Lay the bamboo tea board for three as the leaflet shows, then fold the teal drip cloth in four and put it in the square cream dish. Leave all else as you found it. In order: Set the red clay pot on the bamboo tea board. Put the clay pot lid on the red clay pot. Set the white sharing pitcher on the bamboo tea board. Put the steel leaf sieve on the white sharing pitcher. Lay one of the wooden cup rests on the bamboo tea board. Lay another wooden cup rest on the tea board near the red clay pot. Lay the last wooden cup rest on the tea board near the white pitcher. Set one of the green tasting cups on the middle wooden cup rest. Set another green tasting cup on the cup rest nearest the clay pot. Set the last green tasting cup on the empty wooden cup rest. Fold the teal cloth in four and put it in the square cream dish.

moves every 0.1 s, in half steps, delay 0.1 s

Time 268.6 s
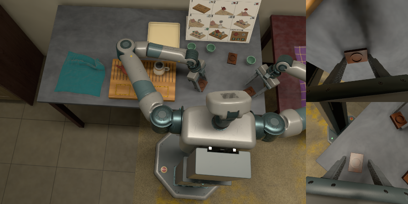C572 R633856385464591481454500589075e725792347 L567863397535591479550500586072e459798420

L486460497500504500500
L460438494500514500500
L430430490500524500500
L397434484500536500500
L373446479500544500500
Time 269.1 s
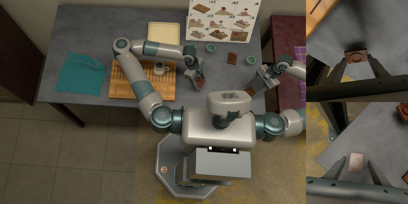C572 R633856385464591481454500589075e725792347 L558852396533591476559500581072e451791417

L361462478500548500500e396474432
L357476476500550500500e400480428
Re500498502 L355484478498552500500e404488424
L355488478498552502500e410490423
L355488480498552502500
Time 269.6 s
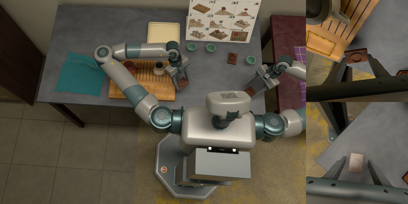C572 R633856385464591481454500589075e725792347 L533847392525591467581499559072e434788405

L353490477500552502500
L353490477500552502500
L353490479500552502500
L353492479500552502500e439490414
L353496481500552502500
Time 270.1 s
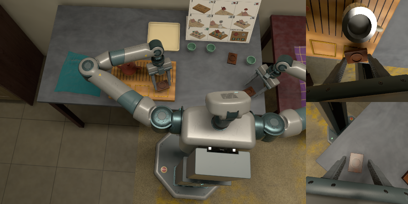C572 R633855385464591481454500589075e725791347 L504845389512591461596499527072e418787388

L359506482500548502500
L373518485500544502500
L403530488500534502500
L436536492500522502500
L468528496500512502500
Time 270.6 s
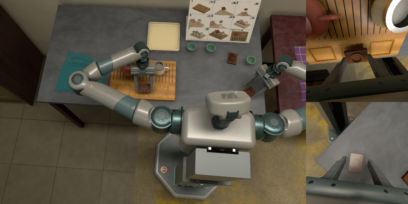C572 R633855385464591481454500589075e725791347 L478849386499591459600499496072e406787369

L486516497
hold
hold
hold
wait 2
L502498498
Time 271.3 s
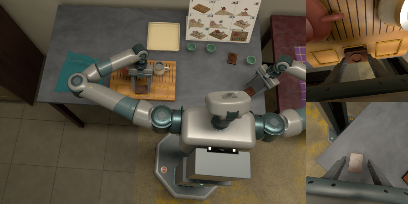C572 R633855385464591481454500589075e725791347 L476851385498591459600500494072e406787368

hold
hold
L502498498
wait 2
L500506498
L500514496500500502500
L500518496
L500516498
L500510498
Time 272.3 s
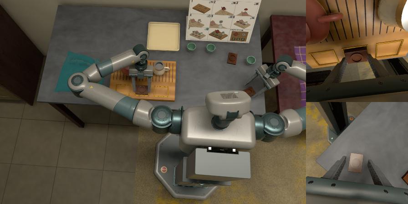C572 R633855385464591481454500589075e725791347 L477852385497591459600501494072e406788369

hold
hold
L500500498500500500516
L500498498
L500490498
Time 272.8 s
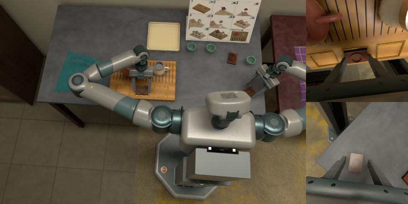C572 R633855385464591481454500589075e725791347 L477854385497591459600501494077e406789369

L502478498
L518462501502500500500
L540452504504502500500
Re500500502 L576458510506504500500e540484576
L607472516510504499500e564488606
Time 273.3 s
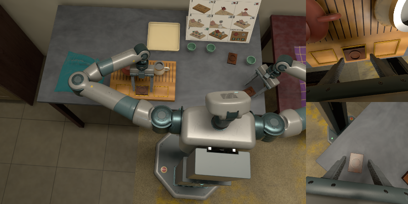C572 R633855385464591481454500589075e725791347 L479849385497591459600501494088e407787371

L631490520510504499500e581494627
L643502522510504499487e598498636
Re500504502 L647510527510504499500e614506635
L646510531512504497500e625508627
L646512533512506497500e627510618
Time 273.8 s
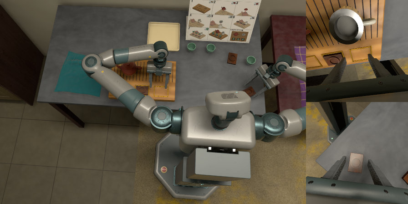C572 R633856385464591481454500589075e725791347 L506847391495594467600502490075e429786400

L646512537512506497500e634506608
L644512540512506497500
L644512544512504497500
L641512548514504497500
L639512550514504497500
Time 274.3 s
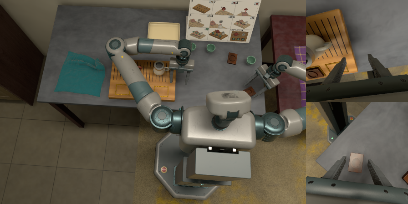C572 R633856385464591481454500589075e725791347 L533849398495596474599501487075e451787417

L639512554514506495500e633500552
L637512558512506495500
Re500498502 L637512562512506495500
L634510566512504497500
L632512568514504497500
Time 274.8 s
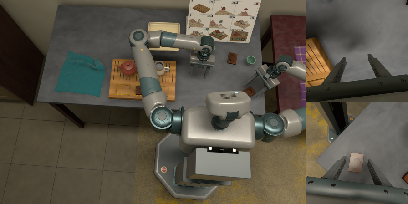C572 R633855385464591481454500589075e725791347 L564852411496598482599501483075e485787429

L630514570514504497500
L630512574514506495500
L628512578514506495500
L626512579514506495500
L624512579514506497500
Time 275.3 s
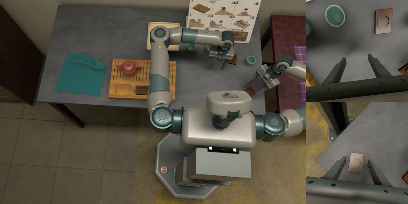C572 R633856385464591481454500589075e725791347 L591855425497600491598501479075e510787431

L618510579514504497500
L610508575512504497500
L586506563510504497500
L561504548508502496500
L534502528506502496500
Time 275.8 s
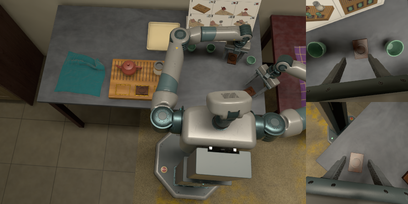C572 R633856385464591481454500589075e725791347 L614857439498600498597501476075e531787427

hold
hold
hold
L498498500
hold
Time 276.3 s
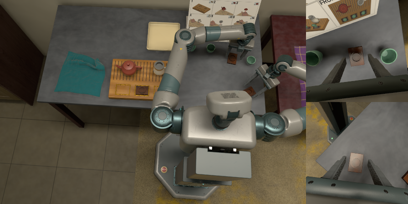C572 R633856385464591481454500589075e725791347 L617858442500600500597500476075e533787427

L496506500
L494520500
L494532500500498500500
L494534500
L496526500
hold
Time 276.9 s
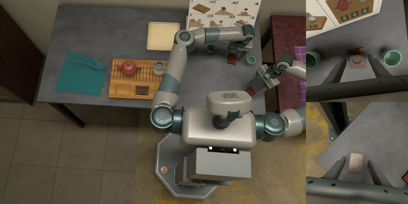C572 R633856385464591481454500589075e725791347 L616863443500600500597500477075e533791427

hold
hold
L498498498500500498497
hold
L498498498500500500468
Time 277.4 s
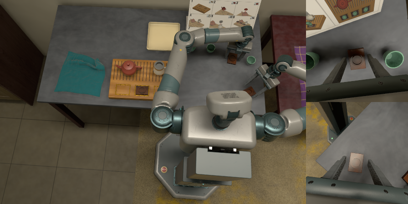C572 R633856385464591481454500589075e725791347 L616864443500600500597500477072e532791427

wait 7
L496498498
hold
hold
hold
L494480498
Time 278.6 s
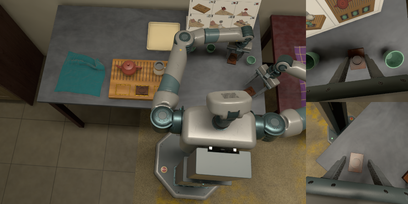C572 R633856385464591481454500589075e725791347 L616864442500600500597500477053e532791427

L490458497500498500500
L474428492500494498500
L455410485500488500500
L427406476500478500500
L404412466500472500500
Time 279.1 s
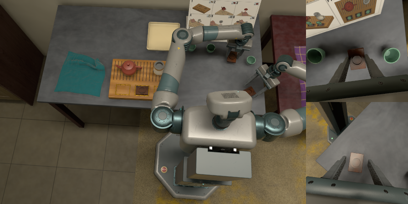C572 R633856385464591481454500589075e725791347 L613855442500600500598500479053e528786428

L384428461500466500500
L372440458498462500500
L364454456498460502500
L362464454498460502500
L360470454498460502500
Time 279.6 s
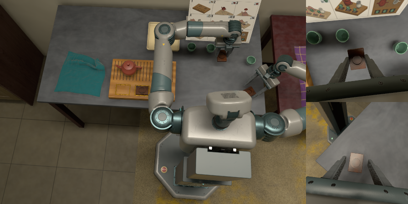C572 R633856385464591481454500589075e725791347 L588840434501600501600499505053e501777431

L361474452498458502500
L358476454498458502500
L358476454498458500500
L360476454498458500500
L360478454498458500500e366484454
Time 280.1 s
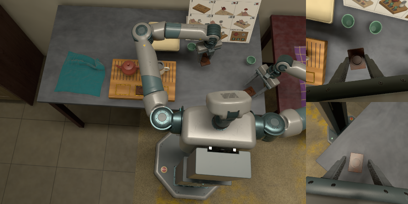C572 R633856385464591481454500589075e725791347 L561835425501600501594499533053e473774426

L360478454498458502500
L361478452498458502500
L361478452498458502500
L360476454498458500500
L360476454498458500500e367492406
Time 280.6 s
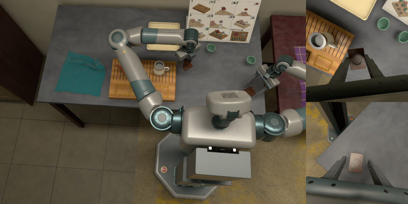C572 R633856385464591481454500589075e725790347 L533831416500600501581499559053e446772413

L358476454498460502500e368494396
L360478454498460502500e372496386
L360478454500460502500
L361480452500458502500
L362480454500458502500
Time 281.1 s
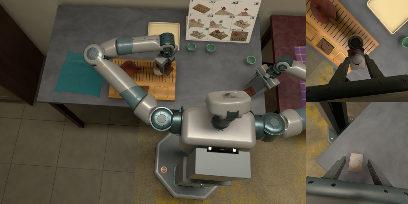C572 R633855385464591481454500589075e725791347 L505826408501600500561499579053e420771390

L363484452498458502500
L362490454498458500500
L360500454500458500500
L362510454500458500500
L364526454500460502500
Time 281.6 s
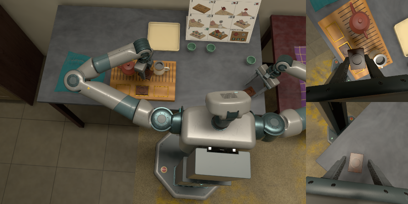C572 R633855385464591481454500589075e725791347 L478824399501600500536500593053e402777357

L370542456500462502500
L382564459500464502500
L398584464500470502500
Re500500500 L424600472500476502500e492524395
L445604481500484502500
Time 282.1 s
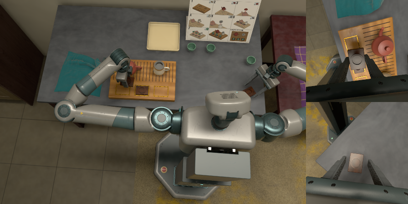C572 R633855385464591481454500589075e725791347 L453836391501600500511500599053e396784327

L469590488
L484570493
L494540496
L500518498
hold
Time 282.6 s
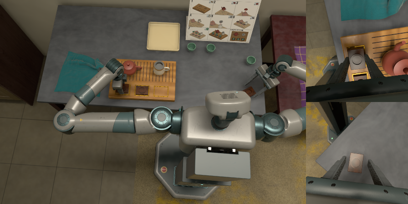C572 R633855385464591481454500589075e725791347 L448852389500600499506501600053e396785322

hold
hold
L500498498
hold
hold
L502498498
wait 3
R500516496 L502504500502498500500
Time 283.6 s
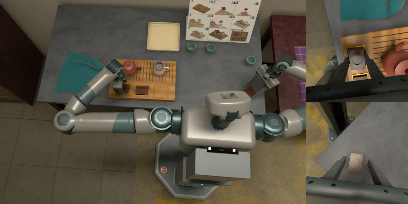C572 R633855385464591481454500589075e725791347 L448852389500600500506500600053e396785322

R500532496 L502512500
R500540496 L502516500
R500538496 L502516498
L502512498
R502512498
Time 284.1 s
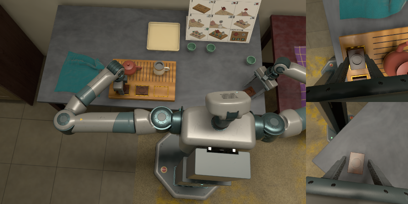C572 R633861385464591481454500589075e725793347 L448855389500600500505500600053e396785322

hold
R500500500500502502497
R500500498
hold
R500498498502500500500
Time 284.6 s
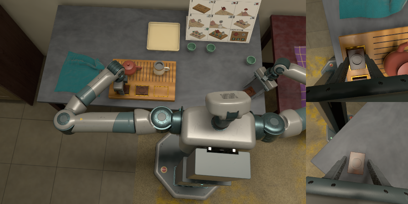C572 R633863385463591481455500589072e725793346 L448855389500600500505500600053e396785322

hold
hold
R500498498500500500468
hold
hold
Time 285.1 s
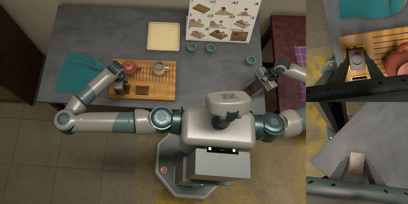C572 R633862385463591482455500589053e725793346 L448855389500600500505500600053e396785322

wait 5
R502500498
hold
hold
hold
R492486502 L500498498500500500516
R476472505500502500500 L500496498
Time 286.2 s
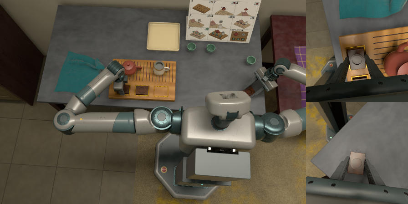C572 R633862385463591482455499589053e725793346 L448855389500600500505500600055e396785322

R441464513500506500500 L500488498
R409466521500510500500 L500478498
R380470525500514500500 L502458500
R366476528500516500500 L510436505
R358478526500518502500 L525414517
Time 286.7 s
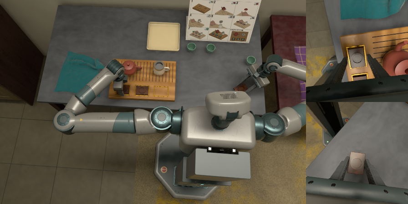C572 R615856389463592484461500592053e717794364 L449850389500600500505500600069e396785322

R356480524500518502500e408508637 L546400529500502498500
R355480520502518502500e396502634 L571404546500504496500
R355480518502518502500 L591416557498506494505
R353480511502516502500 L604436568498506494500
R353482510500518502500 L614454573498506494500
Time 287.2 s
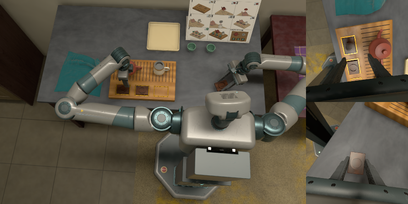C572 R586853394461592489472500596053e696795391 L462832399503600500508500600074e398781344

R353480505500518502500 L620470575500506494500e547468655
R354480501500518502500 L622482577500506492500e556468647
R354480495502518502500 L622490577500508492500
R354480491502518502500 L624496577500508492500
R354480487500518502500 L624500577500508492500
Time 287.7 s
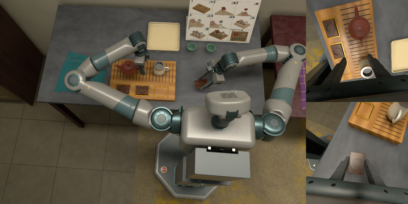C572 R556849394460591494485500599053e666795411 L486829415507600499512500599074e409776374

R357480484500516502500 L624502577500506492500
R357480480500516502500 L624502577500506492500
R357480476502516502500 L624502579500506492500e590494609
R357482472502518502500 L624502579500506492500e592494602
R360486470502518502500 L622504579500506492500e595496594
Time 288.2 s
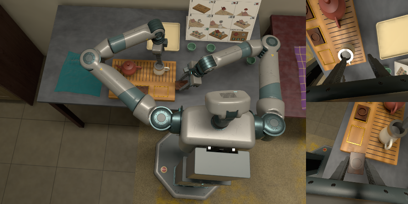C572 R527846391459591499496500600053e633792420 L510829431512599497517501599074e427774397

R366496468500516502500 L622506577500506492500
R379510471500514500500 L622508577500508492500
R413524477500510502500 L622512577500508492500
R447532485502506502500 L620520579502506492500
R476526493502504502500 L618534577502506494500
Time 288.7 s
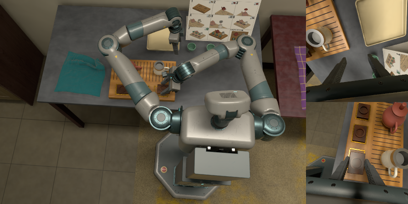C572 R504848386459591502505500600053e608794420 L534832447517599496522501598074e447775414

R492514496 L612550573502506494500
L593568559500504494500
L571582546
L542578529502502496500e541540520
L523564515e521530509
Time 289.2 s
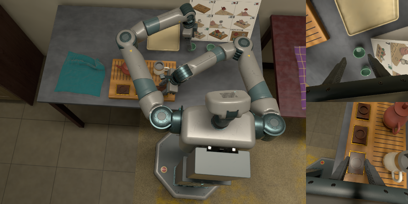C572 R503850386459591503506499600053e607795419 L552843458519598494524501597074e462781422

Re502494500 L510538507e506520504
R502498498
hold
L500500498500500500500
hold
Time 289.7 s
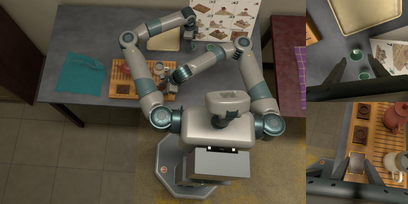C572 R503850386459591503506499600053e607794419 L553850460520598495525500597074e465785424

hold
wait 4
R502506498 L504510496
R500514498 L504524494
R500518498 L504538494
R500518498498500500500 L504546496
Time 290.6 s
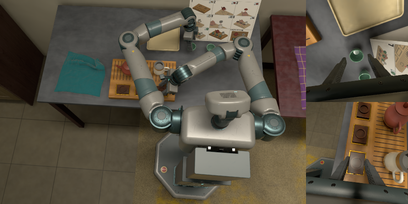C572 R503852386459591503506499600053e607795419 L554853460520598495525500597074e465787424

L502540496
L502530498
L502518498
hold
hold
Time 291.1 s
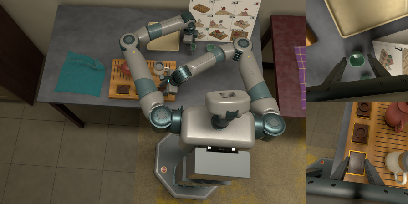C572 R503854386459591503506500600053e607797419 L554859459520598495525500597074e465791423

L502498498500500500496
R502500498500500500500
L502496498500500500468
hold
L500498498
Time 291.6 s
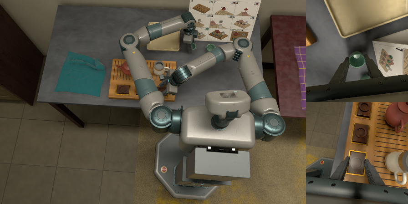C572 R503854386459591503506500600053e607796419 L554860459520598495525500597051e465791423

hold
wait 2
R502500498500500500516
R502496498
R502488498
R504478498
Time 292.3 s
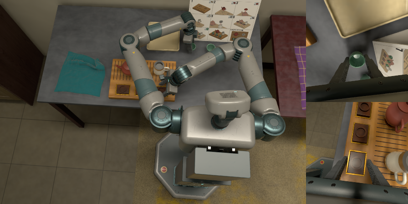C572 R503853386459591503506500600069e607796419 L554860459520598495525500597051e465791423

R516464503
R535454510500500498500
R571454524500500496500
R602466534500498494500
R624480541
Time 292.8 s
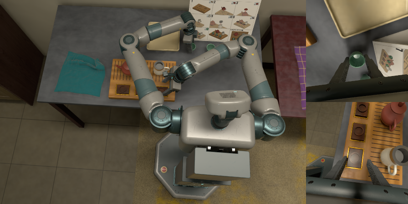C572 R512846389461592503506500600069e616791421 L554860459520598495525500597051e465791423

R634492546500498494505
R638498546498498494500
R638502546498498492500 L502494498
R638504546 L500478496
R638504546500498494500 L500456494500502500500
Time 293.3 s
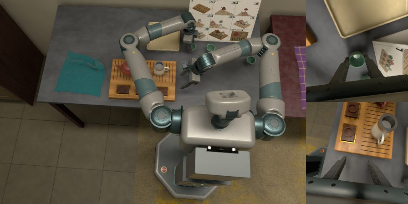C572 R539846399464593502504500600074e645790419 L554859459520598495525500597051e465790423

R638504544500498494500 L493426482500504500500
R638504546500498492500 L484404465500508500500
R638506544498498492500 L470398438500514502500
R638506546498498492500 L457404413500520502500
R638506546500498492500e624490433 L444424393498524502500
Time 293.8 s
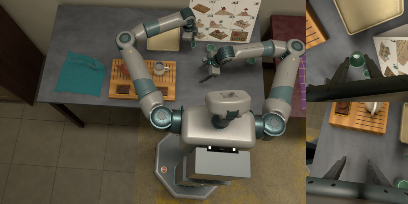C572 R567847409468595501503500600074e672790409 L550842452520598494531499595051e459782421

R637504548500498492500e614488431 L437442380498528500500
R637504548500498492500 L429456374498530500500e419480453
R638504546 L423464373498530500500e415482447
R638504546500498494500 L417468375498530500500e419484443
R638504546500498492500 L413470379498532502500e417488439
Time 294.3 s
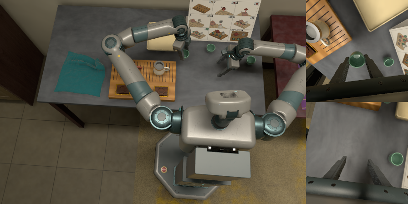C572 R594848418472596500501500600074e695788394 L536832428518598491549499587051e442777411

R637504548500498492500 L405470384498532502500e414492431
R637504548500498492500 L398468392498532502500e410494423
R638504546500498492500 L390468399496532500500e407496410
R636504546 L383470405496532500500
R630504544500500494500 L377470413498532502500
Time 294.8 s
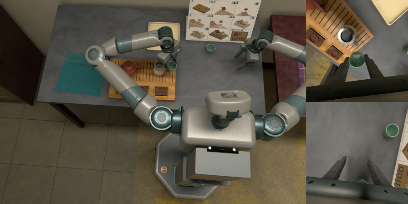C572 R622849428476597500500500600074e708787380 L515826407516598487567499575051e424775395

R620504541500500494500 L372472420498532502500
R596504534500500494500 L370480428498532502500
R571502524 L368496432498530502500
R541500512 L373526439498528502500
R520498505 L387558443498526502500
